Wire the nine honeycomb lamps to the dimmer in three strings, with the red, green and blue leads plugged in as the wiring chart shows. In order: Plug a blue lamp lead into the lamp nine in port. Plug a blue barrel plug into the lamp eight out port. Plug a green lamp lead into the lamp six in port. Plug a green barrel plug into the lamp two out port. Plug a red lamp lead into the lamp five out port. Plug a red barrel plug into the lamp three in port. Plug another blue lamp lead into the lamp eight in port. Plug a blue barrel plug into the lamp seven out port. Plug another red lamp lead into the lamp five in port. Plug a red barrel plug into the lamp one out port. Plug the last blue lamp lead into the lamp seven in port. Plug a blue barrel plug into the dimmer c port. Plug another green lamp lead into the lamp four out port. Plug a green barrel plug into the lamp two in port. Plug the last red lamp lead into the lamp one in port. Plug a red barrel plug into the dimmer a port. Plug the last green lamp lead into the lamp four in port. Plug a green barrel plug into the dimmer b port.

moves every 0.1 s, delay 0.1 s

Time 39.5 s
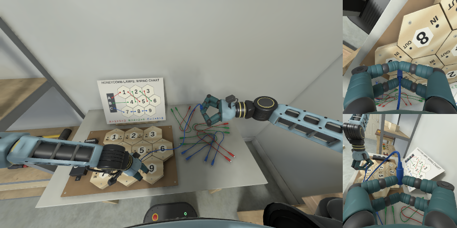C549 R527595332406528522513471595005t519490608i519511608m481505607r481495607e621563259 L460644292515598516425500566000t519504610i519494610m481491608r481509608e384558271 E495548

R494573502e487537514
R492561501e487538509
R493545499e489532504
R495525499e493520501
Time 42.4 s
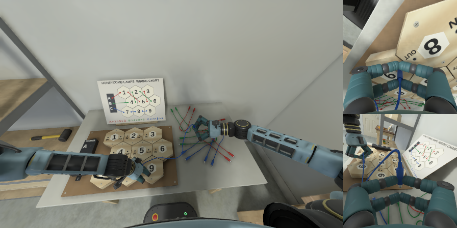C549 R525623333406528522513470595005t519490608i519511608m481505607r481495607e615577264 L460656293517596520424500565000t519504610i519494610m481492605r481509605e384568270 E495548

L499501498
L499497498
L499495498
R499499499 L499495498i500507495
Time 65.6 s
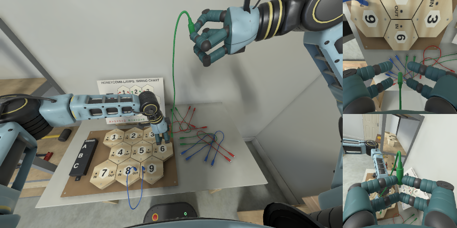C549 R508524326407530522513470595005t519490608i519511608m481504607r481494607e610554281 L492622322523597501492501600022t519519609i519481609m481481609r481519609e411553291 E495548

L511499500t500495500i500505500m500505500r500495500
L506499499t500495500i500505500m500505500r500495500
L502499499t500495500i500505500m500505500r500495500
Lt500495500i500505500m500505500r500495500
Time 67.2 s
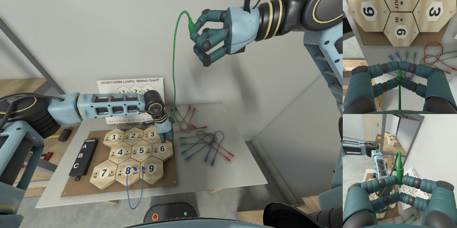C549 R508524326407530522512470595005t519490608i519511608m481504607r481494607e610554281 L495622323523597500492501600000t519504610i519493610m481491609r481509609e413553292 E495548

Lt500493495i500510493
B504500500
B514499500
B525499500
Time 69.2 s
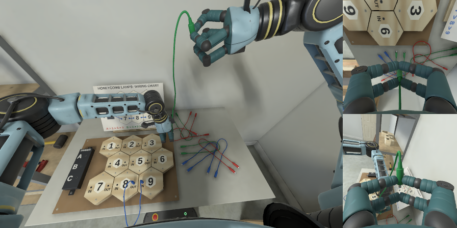C549 R508524326407530522512470595005t519490608i519511608m481504607r481494607e610554281 L495622323523597500492501600000t519504610i519493610m481491608r481509608e413553292 E495548

hold
R499501497 L498499497500499500500
R501509498 L491497495500494500500
R503522500 L481495491500486501500
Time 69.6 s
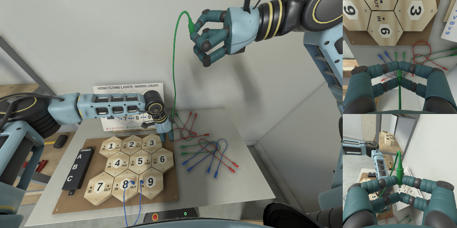C549 R508524326407530522513470595005t519490608i519511608m481504607r481494607e610554281 L495622322523597500492502600000t519504610i519493610m481491608r481509608e413553292 E495548

R511541502 L466495480500475502500
R520557503 L456499467500466502500
R529567504 L454513458500461501500
R534570505501499500500 L460529456500461501500
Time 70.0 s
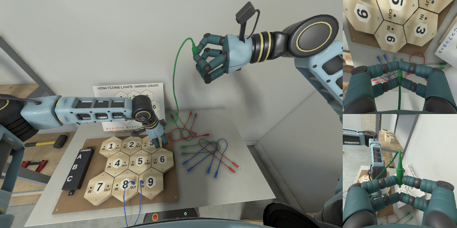C549 R514542327407530522513470595005t519490608i519511608m481504607r481494607e616560270 L482622314520598509458501591000t519504610i519493610m481491608r481509608e400551285 E495548

R536571506 L471546463500465500500
R537571508 L481556473500471499500
R537572509 L489552483500478499500e500526498
R535572508 L495540491500486500500
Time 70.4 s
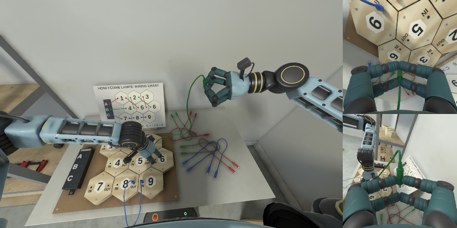C549 R525562330407529521512470595005t519490608i519511608m481504607r481494607e621560259 L474636305516597515430501572000t519504610i519493610m481491608r481509608e395556282 E495548

R533573507500500500500 L498523495500492500500
R530573505 L499511497
R525575505
R520577504501500499500e495523508
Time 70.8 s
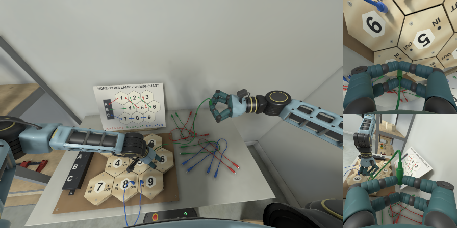C549 R536587333406528521512470595005t519490608i519511608m481504607r481494607e622559254 L473645304515597517424501564000t519504610i519493610m481491608r481509608e396561282 E495548

R512579503
R505577501
R498564499e488539507
R495547498500500499500e489534503
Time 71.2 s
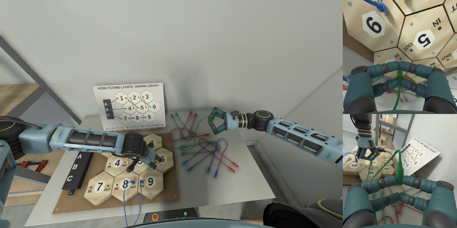C549 R540613334406528521512469594005t519490608i519511608m481504607r481494607e620569256 L473645303515597517424501564000t519504610i519493610m481491608r481509608e395562282 E495548

R496526498e492523500
Re496511500
R498503499
hold
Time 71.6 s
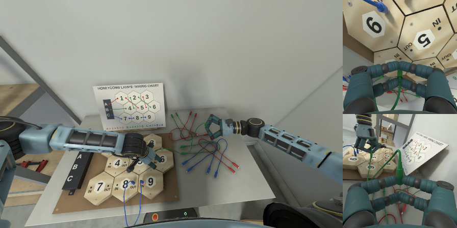C549 R539623334406528521512470595005t519490608i519511608m481504607r481494607e618577257 L473645303515597517424501564000t519504610i519493610m481491608r481509608e396562282 E495548

hold
hold
hold
hold
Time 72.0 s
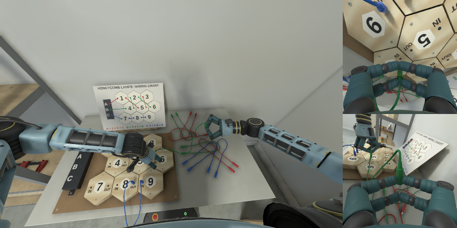C549 R539623334406529521512470594005t519490608i519511608m481504607r481494607e617578257 L473645303515597517424501564000t519504610i519493610m481491608r481509608e396562282 E495548

R500498499
hold
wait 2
L499507500502500499500
L499513500504500498500
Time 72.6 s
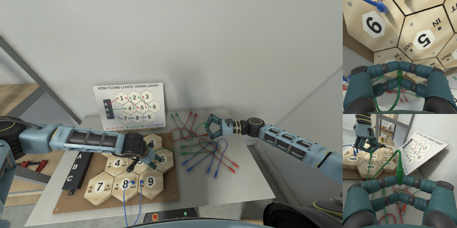C549 R539622334406529521512470594005t519490608i519511608m481504607r481494607e617577257 L473645304515597517424501564000t519504610i519493610m481491608r481509608e396562282 E495548

L499517500
L499516500
L500513499
L500510499
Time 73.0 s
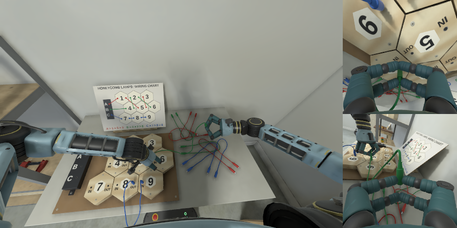C549 R539622334406529521512470594005t519490608i519511608m481504607r481494607e618577257 L473651304517597520424500564000t519504610i519493610m481491608r481509608e396565282 E495548

L499507499
L499506499
L499505499
L499506499
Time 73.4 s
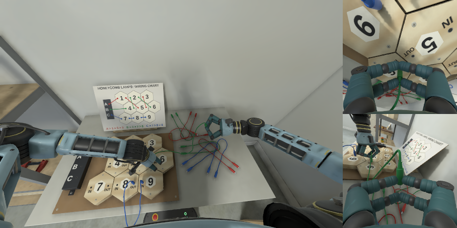C549 R539622334406529521512470594005t519490608i519511608m481504607r481494607e617577257 L473653304517597520424500564000t519504610i519493610m481491608r481509608e396567281 E495548

L499508499
L499511499
L500513499e505504503
L499514499t500496497i500507496m500504499r500496499
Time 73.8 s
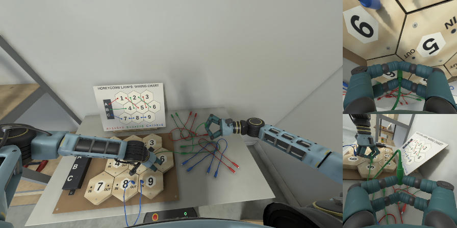C549 R539622334406528521512469594005t519490608i519511608m481504607r481494607e617578257 L473655304517596520424500564000t519504610i519493610m481491607r481508607e396568282 E495548

L499514500i500506496r500497500
hold
L498506499
L498501498
L498498499m500503501
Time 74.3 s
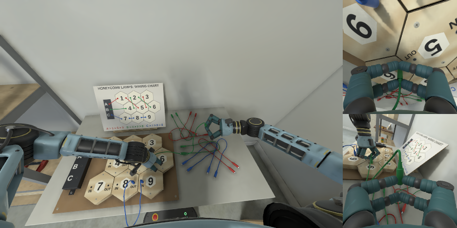C549 R539623335406528521512469594005t519490608i519511608m481504607r481494607e617578258 L473656305517596521424500565000t519504610i519493610m481492606r481509605e397568282 E495548

R499499499 L498495499r500496501
Lm500504500
L499496498i500508495m500505498r500495498
Lt500495496i500508494m500506497
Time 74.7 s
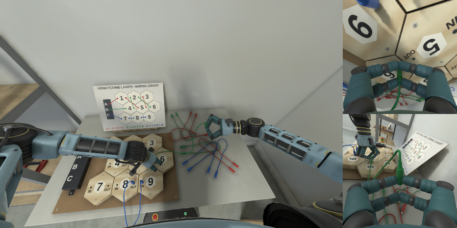C549 R539622334406529521512470595005t519490608i519511608m481504607r481494607e618577257 L473655304517597520424500564000t519504610i519493610m481491609r481509609e397567282 E495548

Lt500494496i500509494m500506496r500494496
Li500509493m500507495
Lt500494495i500510493r500493495
L500499499t500496496i500508494m500505496r500495496
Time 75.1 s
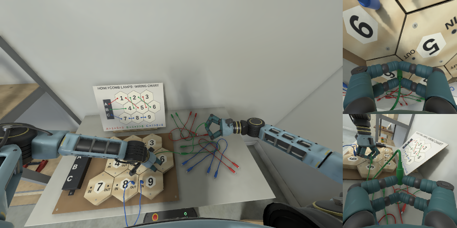C549 R539622334406529521512470595005t519490608i519511608m481504607r481494607e618577257 L473655304516597520424500564000t519504610i519493610m481491609r481509609e397567282 E495548

Lt500504498i500500497m500499498r500501498
L500499498t500512499i500490499m500491500r500509500
Lt500514500i500487500m500489500r500511500
Lt500511500i500489500
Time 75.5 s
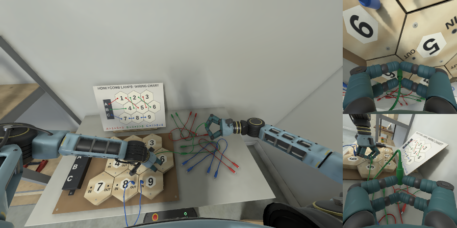C549 R539622334406529521512470594005t519490608i519511608m481504607r481494607e618577257 L474655304517597520424500564007t519511609i519489609m481487609r481513609e397567282 E495548

L499499499t500506500
L499496499
Rt500507496i500488491 L499491499
L499482499
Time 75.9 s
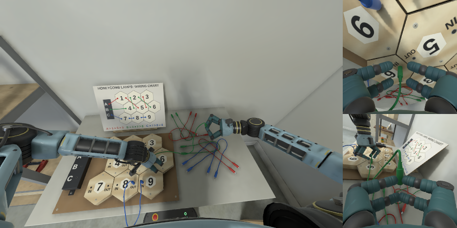C549 R539622334406529521512470595005t519490608i519511608m481504607r481494607e618577257 L473654304517597520424500564023t519520609i519481609m481480609r481520609e397567282 E495548

L499469499e494482499
L503455501501502498500e493476498
L510444504504504495500e493473497
L521438509505506493500e496472500
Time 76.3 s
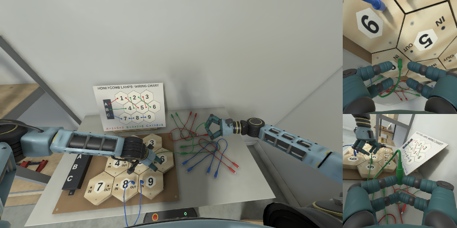C549 R539622334406528521512470595005t519490608i519511608m481504607r481494607e618577257 L474643304518596521424500565024t519520609i519480609m481480609r481520609e394560281 E495548

L531439513506507492500e505476506
L541444517506507492500e516480513
L549449520506507492500e526482519
L554454522506506492500e531485521
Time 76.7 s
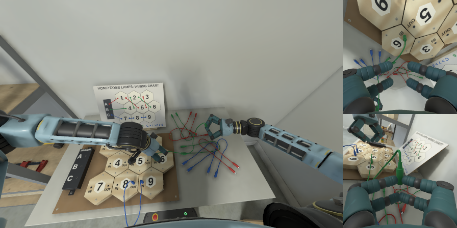C549 R539622334406529521512469594005t519490608i519511608m481504607r481494607e618577257 L485623309528593525429502571024t519520609i519480609m481480609r481520609e398552284 E495548

L557458523506506492500e538486522
L560463522507506492500
L562467523507506492500
L564474523508506491500
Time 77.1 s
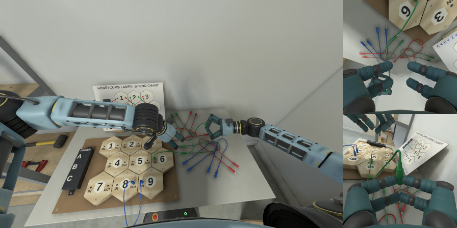C549 R539622334406529521512470594005t519490608i519511608m481504607r481494607e618577257 L502610316536589528434503575024t519520609i519480609m481480609r481520609e407549290 E495548

L566481523508507491500
L561489519508506491500e543506512
L548497514507505492500e534508508
L532501508506504494500e521505504
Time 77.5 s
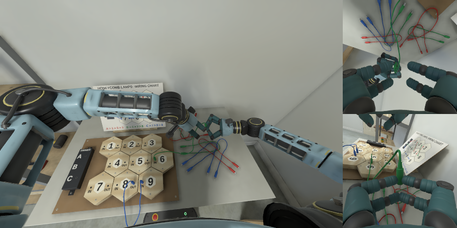C549 R539622334406529521512470595005t519490608i519511608m481504607r481494607e617577257 L526603325547582533441502581024t519520609i519480609m481480609r481520609e426550296 E495548

Le511505502
L505501501
hold
hold
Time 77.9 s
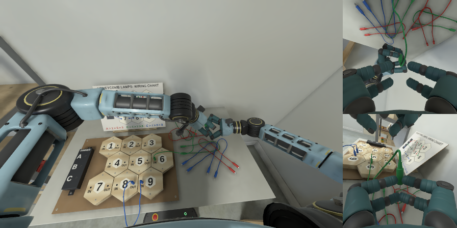C549 R539622334406529521512469594005t519490608i519511608m481504607r481494607e617577257 L532603326551579534443501582024t519520609i519480609m481480609r481520609e429551297 E495548

hold
L502506501
L504514503
L507522505501500500500
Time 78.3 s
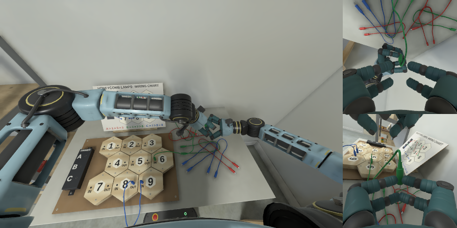C549 R539622334406528521512470594005t519490608i519511608m481504607r481494607e617577257 L533604327551579534443501582024t519520609i519480609m481480609r481520609e429551297 E495548

L509526506501499501500
L508523505
L506519503
L503512502501500500500
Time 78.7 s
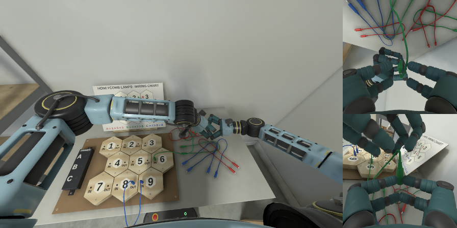C549 R539622334406529521512470595005t519490608i519511608m481504607r481494607e617577257 L536613329550579535443500582024t519520609i519480609m481480609r481520609e434556297 E495548

L501507501
hold
hold
hold
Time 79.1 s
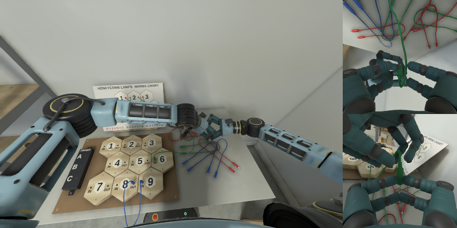C549 R539622334406529521512470594005t519490608i519511608m481504607r481494607e617577257 L537615330550579536443499582024t519520609i519480609m481480609r481520609e435558297 E495548

hold
hold
L499499498
hold
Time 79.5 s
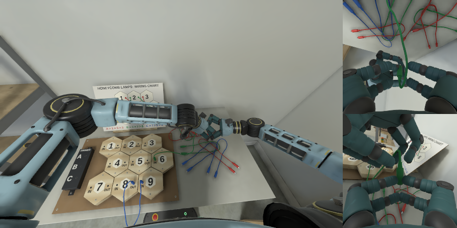C549 R539622334406529521512470594005t519490608i519511608m481504607r481494607e617577257 L537615330550579536443499582024t519520609i519480609m481480609r481520609e435558297 E495548

hold
hold
hold
Rt500507495i500489492 L499501499500500501500t500495500i500505500m500505500r500495500
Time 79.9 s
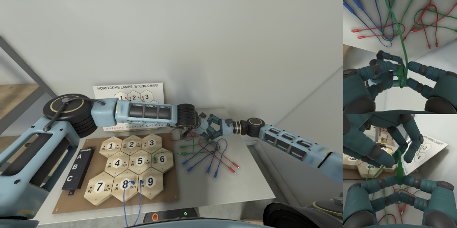C549 R539622334406528521512470594005t519490608i519511608m481504607r481494607e617577257 L537615330550579536443499582024t519520609i519480609m481480609r481520609e435558297 E495548

L500502499500500502500
Lt500495500i500505500m500505500r500495500
Lt500495500i500505500m500505500r500495500
L499500500501500501500t500495500i500505500m500505500r500495500
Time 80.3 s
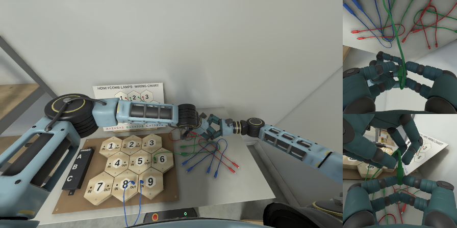C549 R539622334406529521512470594005t519490608i519511608m481504607r481494607e617577257 L537616330549580536443499582014t519515609i519485609m481484609r481516609e436557297 E495548

Lt500495500i500505500m500505500r500495500
Lt500495500i500505500m500505500r500495500
Lt500495500i500505500m500505500r500495500
Lt500495500i500505500m500501500r500497500
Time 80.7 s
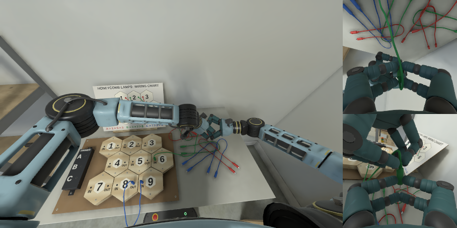C549 R539622334406529521512470594005t519490608i519511608m481504607r481494607e617577257 L537616330548580536443497582001t519508609i519491609m481490609r481510609e436557297 E495548

Lt500495500i500505500m500500499r500500499
Lt500495499i500505499r500501499
Lt500498498i500502498m500502498r500498498
Lt500497496i500505495m500506497r500494497
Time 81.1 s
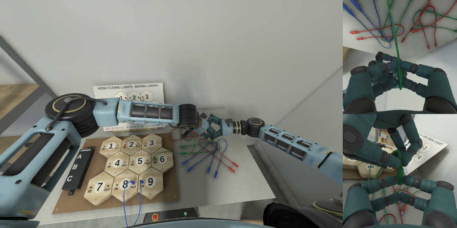C549 R539622334406528521512470595005t519490608i519511608m481504607r481494607e617577257 L537616330548580536443497582000t519506611i519492611m481490609r481510609e436557297 E495548

Lt500495495i500508493m500508495r500492495
Li500509494m500508495r500491495
Lm500508495r500492495
L499499498
